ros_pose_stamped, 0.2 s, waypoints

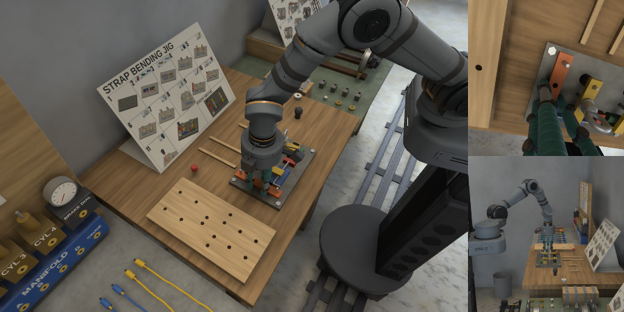R 474 298 36, -1 -1 -100, 74 -67 0, 36. Base. Camera 355 756 741, 25 -58 -77, -93 -37 -2
pose: {position: {x: 0.4738, y: 0.2976, z: 0.0358}, orientation: {x: 0.913, y: 0.407, z: -0.007, w: 0.003}}
gripper: {position: 0.0360}
base: {forward: 0.0000, left: 0.0000, turn_left: 0.000}

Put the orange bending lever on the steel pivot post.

pose: {position: {x: 0.4738, y: 0.2976, z: 0.0308}, orientation: {x: 0.913, y: 0.407, z: -0.006, w: 0.003}}
gripper: {position: 0.0269}
